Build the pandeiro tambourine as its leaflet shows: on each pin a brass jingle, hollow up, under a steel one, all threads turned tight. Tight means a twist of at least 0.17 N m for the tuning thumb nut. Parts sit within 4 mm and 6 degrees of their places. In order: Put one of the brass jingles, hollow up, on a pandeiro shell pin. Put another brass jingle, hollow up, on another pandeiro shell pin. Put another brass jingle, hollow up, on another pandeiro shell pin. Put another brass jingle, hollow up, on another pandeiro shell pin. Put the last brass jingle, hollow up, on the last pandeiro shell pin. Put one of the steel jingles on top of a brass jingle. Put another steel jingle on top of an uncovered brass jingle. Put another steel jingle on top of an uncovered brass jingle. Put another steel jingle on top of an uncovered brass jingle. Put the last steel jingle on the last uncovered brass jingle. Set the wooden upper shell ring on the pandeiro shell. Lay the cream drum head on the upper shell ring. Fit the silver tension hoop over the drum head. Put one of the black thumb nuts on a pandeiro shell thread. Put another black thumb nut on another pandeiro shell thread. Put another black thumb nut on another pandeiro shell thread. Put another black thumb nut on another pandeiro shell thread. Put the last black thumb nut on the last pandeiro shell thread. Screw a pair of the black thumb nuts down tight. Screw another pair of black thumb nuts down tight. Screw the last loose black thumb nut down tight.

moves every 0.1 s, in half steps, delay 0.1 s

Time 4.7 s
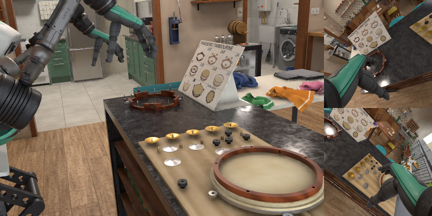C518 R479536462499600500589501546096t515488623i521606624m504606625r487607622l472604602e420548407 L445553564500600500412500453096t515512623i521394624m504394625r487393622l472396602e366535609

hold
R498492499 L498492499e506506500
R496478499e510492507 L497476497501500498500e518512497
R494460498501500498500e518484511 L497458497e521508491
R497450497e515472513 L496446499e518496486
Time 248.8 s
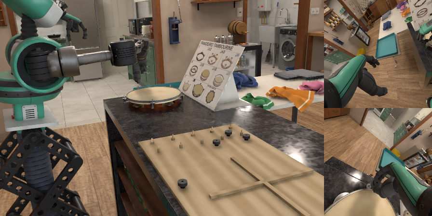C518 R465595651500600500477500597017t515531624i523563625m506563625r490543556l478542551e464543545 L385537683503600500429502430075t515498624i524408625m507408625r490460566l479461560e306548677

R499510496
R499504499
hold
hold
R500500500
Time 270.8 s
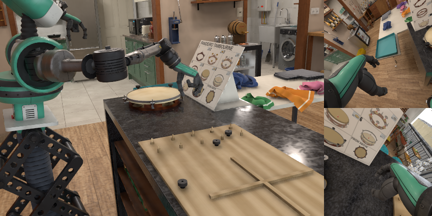C518 R525592559500600500599500512037t515521625i524572625m507573626r490540566l479539560e460544480 L385537682503600501429502430075t515498624i524408625m507408625r490460566l479461560e306548677

R526500370
R526500370499506501500
R526500370499508501500
R524498371500508500500
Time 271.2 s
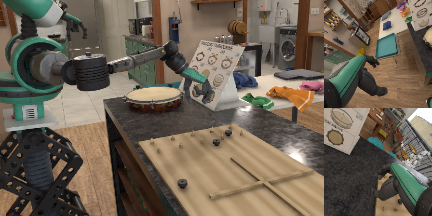C518 R530592531500600500600500507037t515521625i524572625m507573626r490540566l479539560e448546465 L385537682503600500429502430075t515498624i524408625m507408625r490460566l479461560e306548677

R524500371500506500500
R523504378499506499500
R523510387499506499500
R520520404500504500500
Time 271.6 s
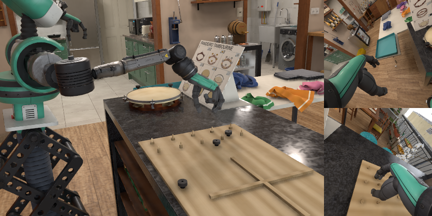C518 R536592504500600500600500502037t515521625i524572625m507573626r490540566l479539560e439546457 L385537682503600501429502430075t515498624i524408625m507408625r490460566l479461560e306548677

R516530422500504500500
R510536442500504500500
R507534456500504500500
R504522473
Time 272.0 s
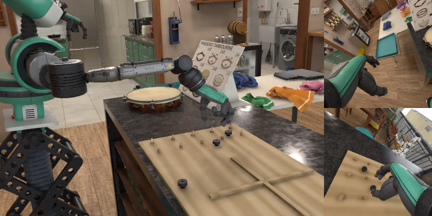C518 R539598486499600500600501499037t515521625i524572625m507573626r490540566l479539560e436547455 L385537682503600501429502430075t515498624i524408625m507408625r490460566l479461560e306548677

hold
hold
R500500500
hold
